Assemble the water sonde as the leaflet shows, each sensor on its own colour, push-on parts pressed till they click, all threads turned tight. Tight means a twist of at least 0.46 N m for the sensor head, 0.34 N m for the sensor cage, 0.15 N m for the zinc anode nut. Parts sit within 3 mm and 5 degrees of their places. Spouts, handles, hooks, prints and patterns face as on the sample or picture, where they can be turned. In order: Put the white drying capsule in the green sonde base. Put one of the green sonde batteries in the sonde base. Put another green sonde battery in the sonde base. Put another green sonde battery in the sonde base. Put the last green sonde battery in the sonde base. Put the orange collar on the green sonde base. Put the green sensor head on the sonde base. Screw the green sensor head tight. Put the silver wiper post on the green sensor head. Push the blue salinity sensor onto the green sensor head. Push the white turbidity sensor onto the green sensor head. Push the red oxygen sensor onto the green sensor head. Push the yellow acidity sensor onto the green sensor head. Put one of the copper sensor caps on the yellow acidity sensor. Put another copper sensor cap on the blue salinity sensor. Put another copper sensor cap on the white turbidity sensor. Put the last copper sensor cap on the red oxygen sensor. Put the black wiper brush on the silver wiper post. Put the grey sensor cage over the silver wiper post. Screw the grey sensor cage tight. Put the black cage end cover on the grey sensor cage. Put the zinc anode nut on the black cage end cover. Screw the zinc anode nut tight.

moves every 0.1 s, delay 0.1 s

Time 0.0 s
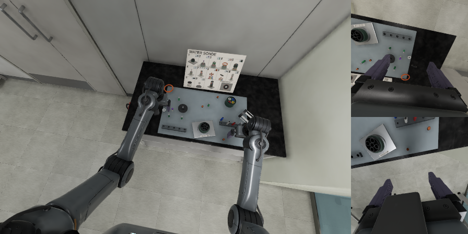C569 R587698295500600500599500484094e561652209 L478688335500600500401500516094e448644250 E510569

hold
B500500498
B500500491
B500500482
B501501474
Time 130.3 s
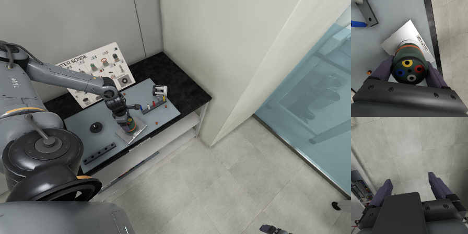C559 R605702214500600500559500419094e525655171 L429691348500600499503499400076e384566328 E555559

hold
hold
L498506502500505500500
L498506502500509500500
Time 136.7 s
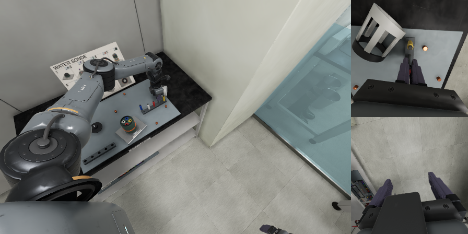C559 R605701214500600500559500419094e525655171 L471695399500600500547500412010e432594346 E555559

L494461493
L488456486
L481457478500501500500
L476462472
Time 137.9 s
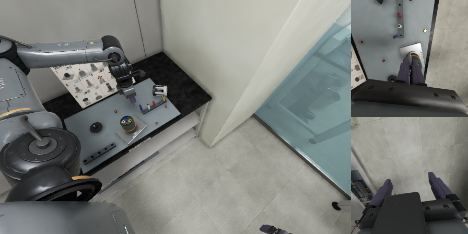C559 R605701214500600500559500419094e525655171 L441656362500600501545500410010e385564328 E555559

L473511466499501500500
L479520474
L488521485
L495518494
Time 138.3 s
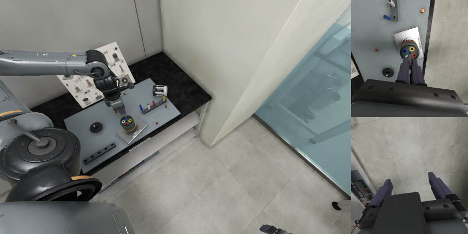C559 R605701214500600500559500419094e525655171 L431661349500600499544500410010e375557317 E555559

L498511499
hold
hold
hold
L500504500
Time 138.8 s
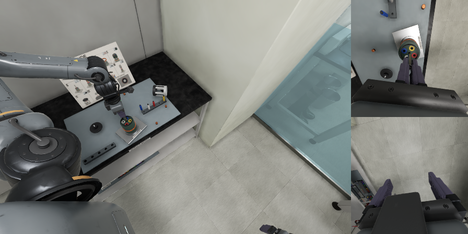C559 R605701214500600500559500419094e525655171 L430665348500600499543500410010e375557317 E555559

L499508499501500499500
L499507499
L499505500
L500505500
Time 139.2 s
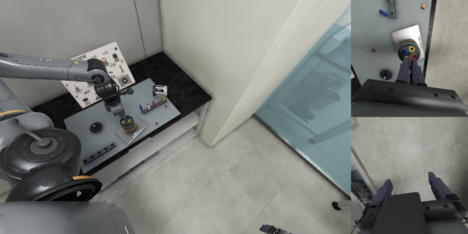C559 R605701214500600500559500419094e525655171 L429668347501600500543500410010e375557317 E555559

L501505500
hold
hold
hold
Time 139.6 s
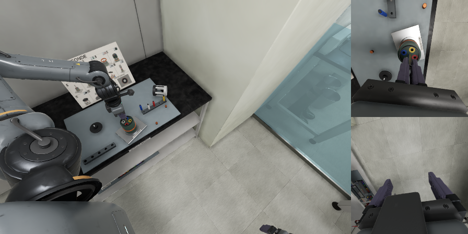C559 R605701214500600500559500419094e525655171 L430670348501600500544500410010e376558318 E555559

L500504500
L500508501
L500511501
L500514500
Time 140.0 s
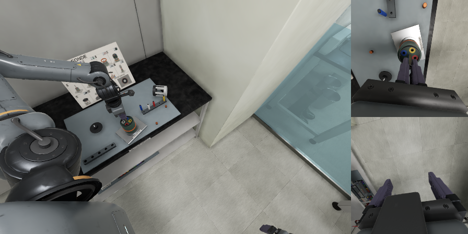C559 R605701214500600500559500419094e525655171 L430671348501600500543499410010e377558319 E555559

L500515499
hold
L499513500500500501500
L499513500
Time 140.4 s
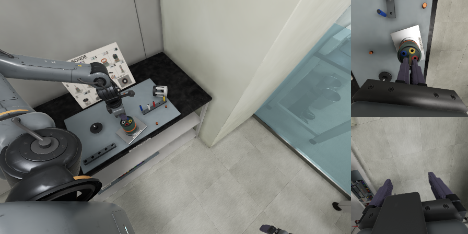C559 R604702215500600500559500419094e525655171 L430671348501600500543500410010e377558319 E555559

hold
L499512500
L499506500
L499501500500499500517
L499499500
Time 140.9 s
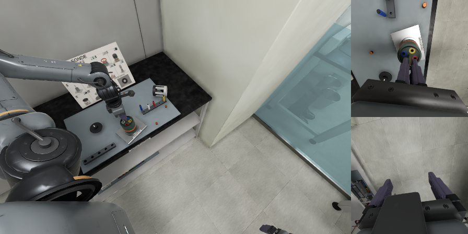C559 R605701214500600500559500419094e525655171 L430671348501600500543500410010e377558319 E555559

hold
hold
L500498500
L501487500e496499495
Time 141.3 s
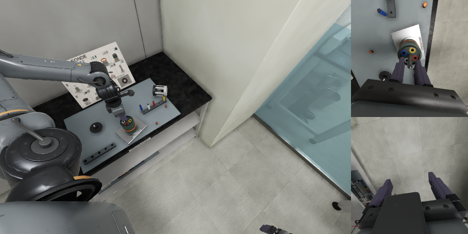C559 R605701214500600500559500419094e525655171 L429671348501600500543500410027e377558319 E555559

L501477503e494498492
L505477515500499500500
L509483528500497500503
L514498538500496500500
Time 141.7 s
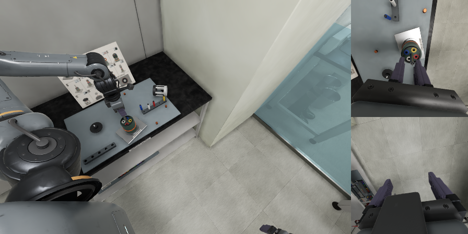C559 R605701214500600500559500419094e525655171 L431662352501600500544500410027e375557317 E555559

L516513543500495501500
L515523543500495501500
L514528540500495500500
L513532537501495500500
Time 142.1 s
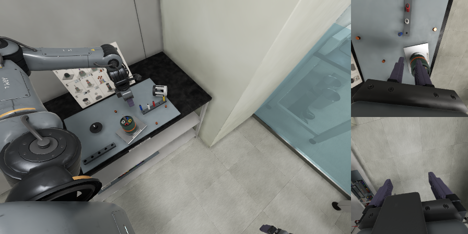C559 R605701214500600500559500419094e525655171 L437668371500600499551499414030e385565328 E555559

L511536533501495500500
L508537525501496500500
L505534517501497500500
L502528509501497500500
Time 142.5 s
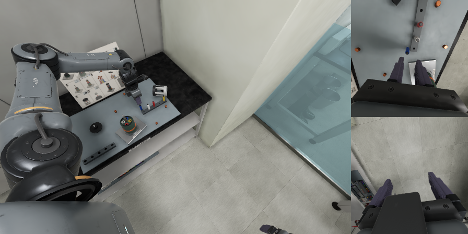C559 R605701214500600500559500419094e525655171 L442684384501600500557499418030e397575337 E555559

L501520504
L500510502
L500503500
hold
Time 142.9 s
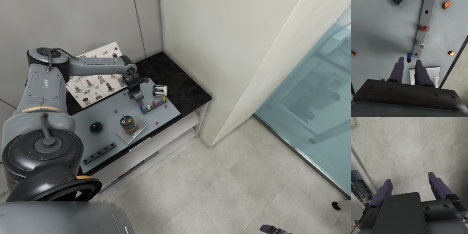C559 R605701214500600500559500419094e525655171 L442691385501600500559500419030e402579339 E555559

hold
L500508500
L500517501499499501500
L500520500
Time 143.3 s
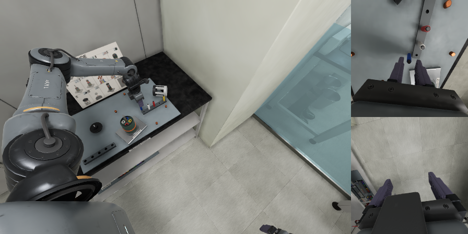C559 R605701214500600500559500419094e525655171 L442693385500600500559500419030e402580340 E555559

L500518500
L499513500
L499509501500500500470
L501505501
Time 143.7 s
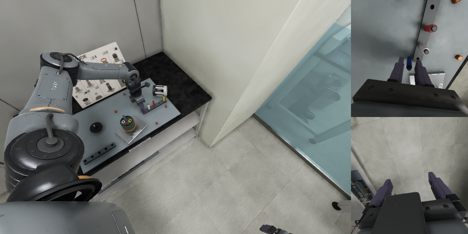C559 R605701214500600500559500419094e525655171 L442700385500600499559500419030e406584341 E555559

L501502500
L500501500
hold
hold
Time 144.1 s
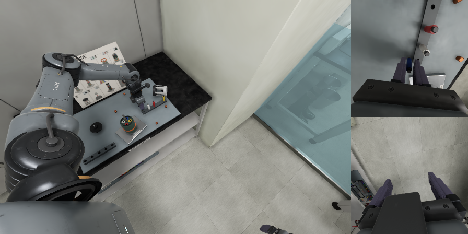C559 R605701214500600500559500419094e525655171 L442701386500600499559500419014e406585341 E555559

hold
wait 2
L500487500
L499473499500498500500
L498467499500491500500
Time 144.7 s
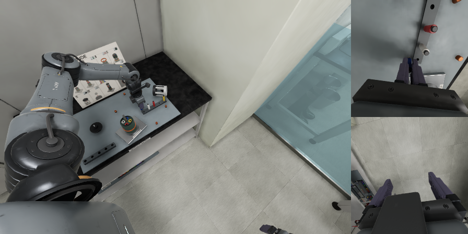C559 R605701214500600500559500419094e525655171 L442699385500600499559500419012e405584341 E555559

L498468497500485500500
L498469493500482500500
L496469490500481500500
L494470487499482500500
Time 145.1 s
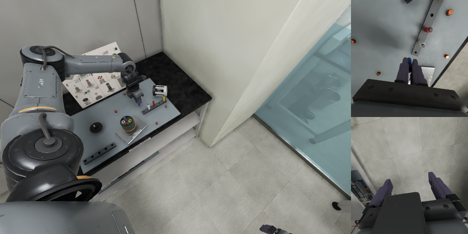C559 R605701214500600500559500419094e525655171 L441685384500600500574500433012e399576338 E555559

L493472485499482500500
L493473484500482500500
L492474482500481500500e482487487
L491475480499481500500e481489485
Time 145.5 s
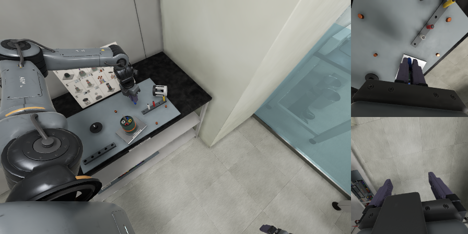C559 R605701214500600500559500419094e525655171 L438672377500600500590500456012e391569333 E555559

L491477478499482500500
L490479477499482500500
L490480477499482500500
L489481476500482500500
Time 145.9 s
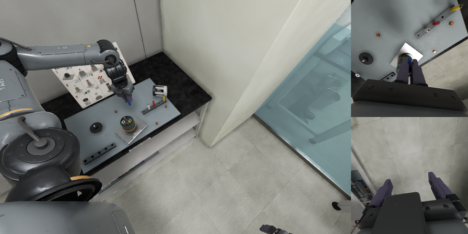C559 R605702214500600500559500419094e525655171 L434661368500600500599500484012e382563326 E555559

L489485475500482500500
L490495475499483500500e487486483
L491508479499485500500e494489490
L494523488500491500500
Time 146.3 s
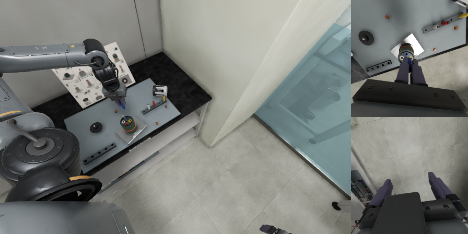C559 R605702214500600500559500419094e525655171 L430656357500600500599500511012e375558317 E555559

L498533496
L501530500
L500522501
L499511500
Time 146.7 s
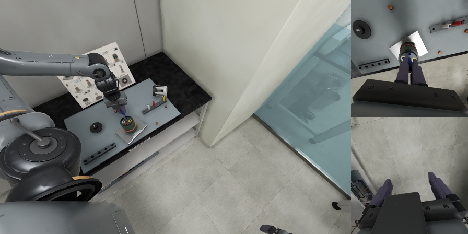C559 R605702214500600500559500419094e525655171 L428667354500600499598500519012e377558319 E555559

L499503500
hold
L501500500
hold
hold
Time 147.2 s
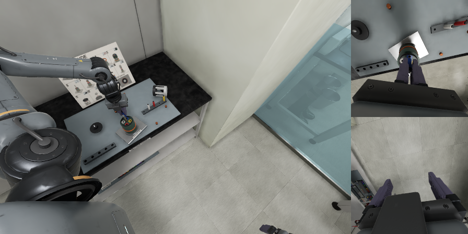C559 R605702214500600500559500419094e525655171 L428670354500600500598500519012e378559320 E555559

L500504499
L501508499
L501508499500499500500
L501506500
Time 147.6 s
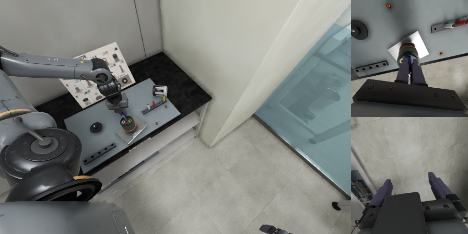C559 R605702214500600500559500419094e525655171 L429672353500600500598500519012e378560321 E555559

L500505501
L500505500
L500506500
hold
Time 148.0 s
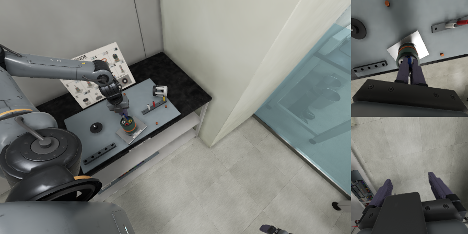C559 R605702214500600500559500419094e525655171 L429674353500600499598500520012e379560322 E555559

hold
L500504498
L500503496
L502502498
L503502500
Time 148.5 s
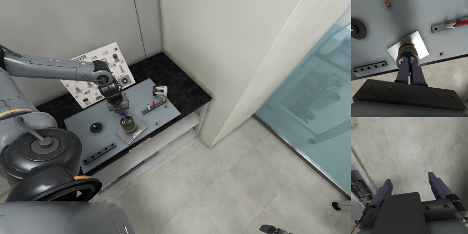C559 R605702214500600500559500419094e525655171 L429674353500600500598500520012e379560321 E555559

L502502502
L501502503
L498502503
L496502501
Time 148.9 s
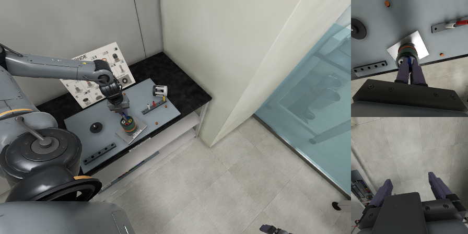C559 R605702214500600500559500419094e525655171 L429674354500600499598500520012e379560322 E555559

L496502498
L498502496
L500502495
L502502496
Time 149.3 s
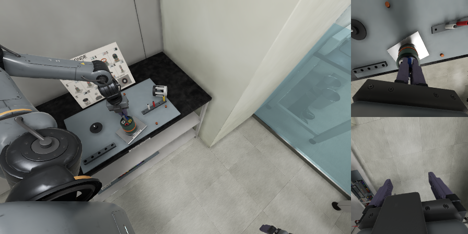C559 R605702214500600500559500419094e525655171 L428674354501600500598499520012e378560321 E555559

L502503498
L501504500
L500505501
L500504500
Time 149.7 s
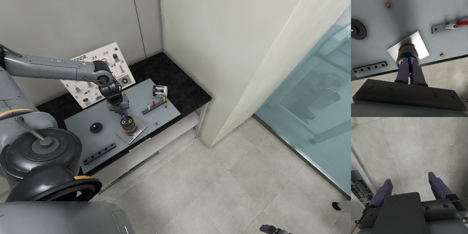C559 R605702214500600500559500419094e525655171 L429674354500600500598500520012e379560322 E555559

hold
hold
L500504500
L500508500
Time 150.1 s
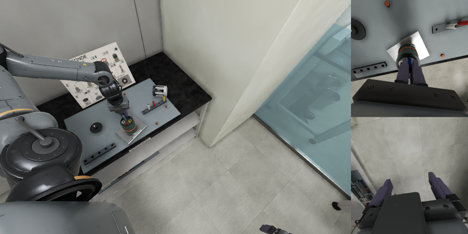C559 R605702214500600500559500419094e525655171 L429675354500600500598500520012e379560323 E555559

L500510500
L500513499
L500514499
L500515499
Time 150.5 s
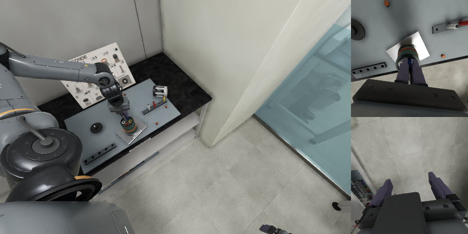C559 R604702215500600500559500419094e525655171 L429676354500600500598500520012e380561323 E555559

hold
hold
L500507499
L500501499500500500515e499503499
L500500500e497503498
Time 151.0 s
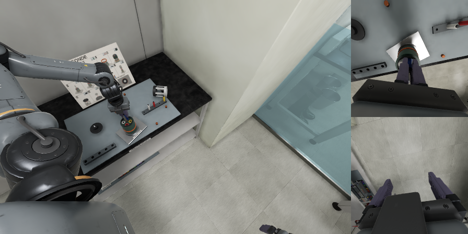C559 R604702214500600500559500419094e525655171 L429676354500600500598500520012e380560323 E555559

hold
hold
hold
hold
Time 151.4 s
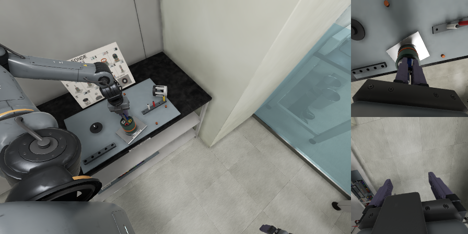C559 R605702214500600500559500419094e525655171 L429676354500600500598500520022e379562322 E555559

L500497500
L500486500
L501474500
L502468503500496500500
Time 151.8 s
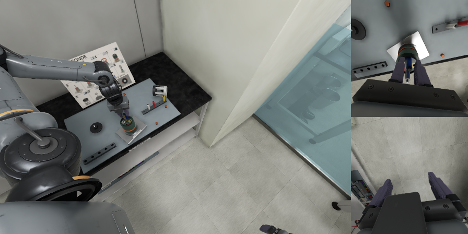C559 R605702214500600500559500419094e525655171 L429672354500600500598500520027e377560320 E555559

L504470506500491500503
L509482512500486500500
L513494517500483500500
L515502519500482500500
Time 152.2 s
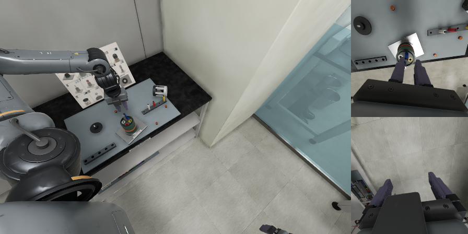C559 R605702214500600500559500419094e525655171 L431662357500600500595500532030e377559319 E555559

L515506519500482500500
L514508518500482500500
L514508518500482500500
L513509518500481500500
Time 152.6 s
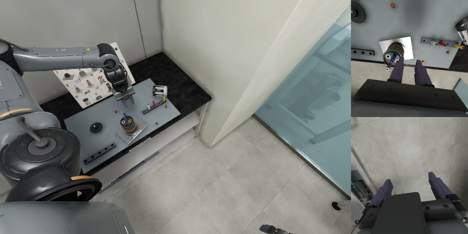C559 R605702214500600500559500419094e525655171 L437664365500600500582500557030e383564326 E555559

L513511517500481500500
L513512516500482500500
L513513516500482500500
L512514516500482500500
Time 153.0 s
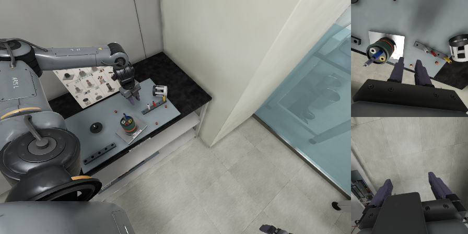C559 R605702214500600500559500419094e525655171 L443668373501600500562500578030e390569332 E555559

L511515516500482500500
L511516515501482500500
L511517513501482500500
L510518512500482500500
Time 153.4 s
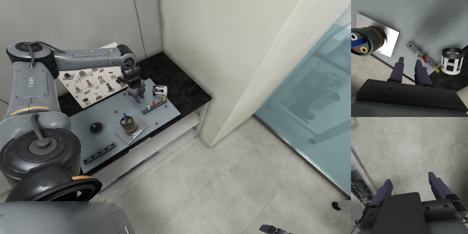C559 R605702214500600500559500419094e525655171 L448675380501600500538500593030e397574337 E555559

L508519512500481500500
L507520510500482500500
L506521508500482500500
L504520505501483500500
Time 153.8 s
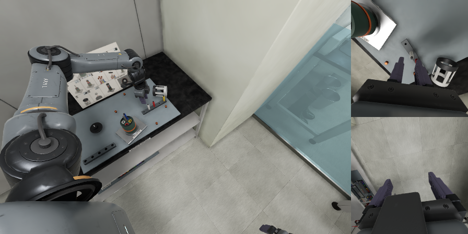C559 R605702214500600500559500419094e525655171 L452684385501600500510500599030e404579341 E555559

L502518503501486500500
L501511501500492500500
hold
hold
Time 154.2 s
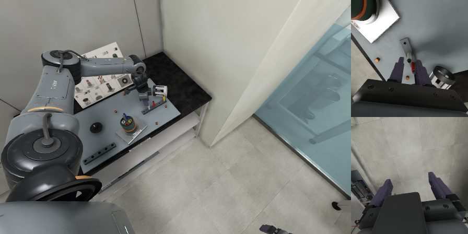C559 R605702214500600500559500419094e525655171 L453691386500600500489500599030e408583342 E555559

hold
L499508500
L499516500
L500519499
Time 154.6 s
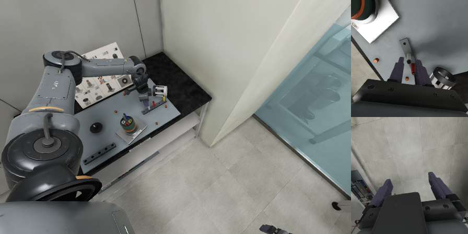C559 R605702214500600500559500419094e525655171 L453693387500600500489500599030e409584342 E555559

L500518500
L499514500
L500509500500500500470
L500504500
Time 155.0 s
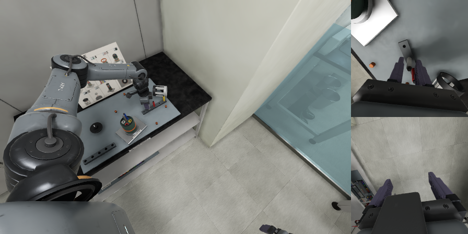C559 R605702214500600500559500419094e525655171 L453700386501600500489500599030e411587342 E555559

L500502500
hold
hold
hold
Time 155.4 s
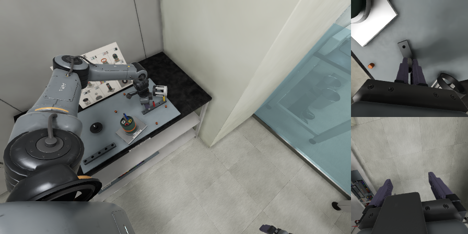C559 R605702214500600500559500419094e525655171 L453701386501600500489500599012e412588342 E555559

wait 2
L500486500
L499471499
L496459496500499500500
L492453490
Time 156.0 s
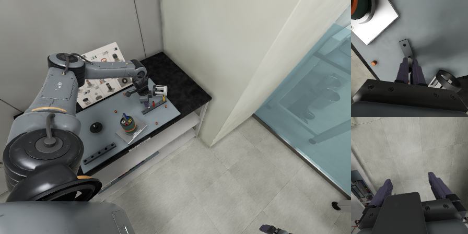C559 R605702214500600500559500419094e525655171 L453695386500600500489500599012e409585342 E555559

L487453483499498500500
L483456477499498500500
L479460472499498500500
L476464468499498500500e466478477
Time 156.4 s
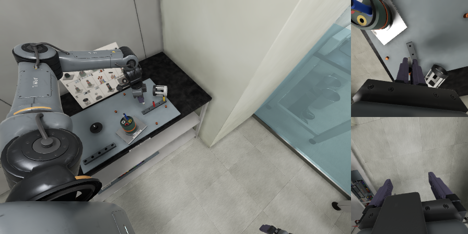C559 R605702214500600500559500419094e525655171 L447674379500600501487499599012e396573337 E555559

L475468466500498500500
L473471463500498500500
L471475461499498500500
L471481461
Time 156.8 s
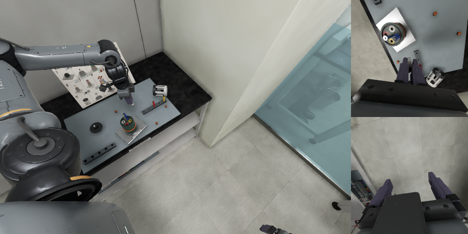C559 R605701214500600500559500419094e525655171 L435658362500600501483499599012e378560320 E555559

L473495463499498500500e475487466
L477510468
L487525481
L495534494
